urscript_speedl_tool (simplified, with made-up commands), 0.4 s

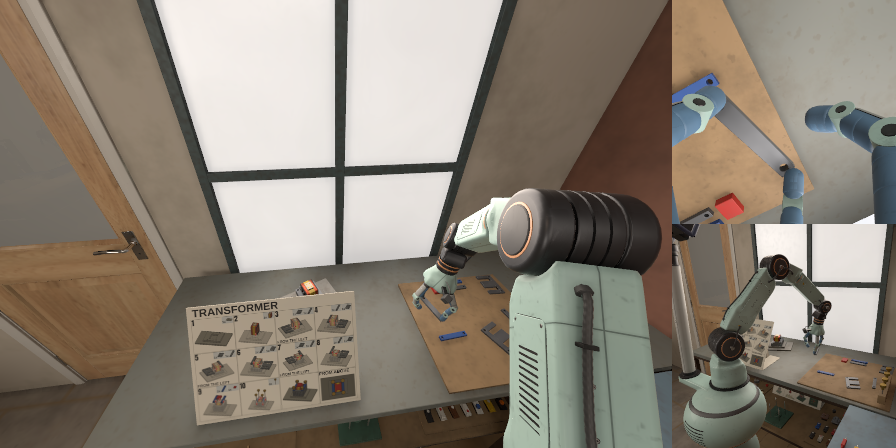R 288 600 465, -19 98 -7, -70 -9 71, 71, tips 0 -55 146, 23 13 143, -38 32 146. Base. Camera 734, 0 53 85, 100 0 0

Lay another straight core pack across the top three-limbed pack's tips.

speedl(in_tool([0.112, 0.210, -0.002, 0.03, 0.01, -0.09]), a=5)
rq_move(153)
set_thumb([0.000, 0.000, 0.000])
set_index([0.000, 0.000, 0.000])
set_middle([0.000, 0.000, 0.000])
set_base([0.000, 0.000, 0.000])
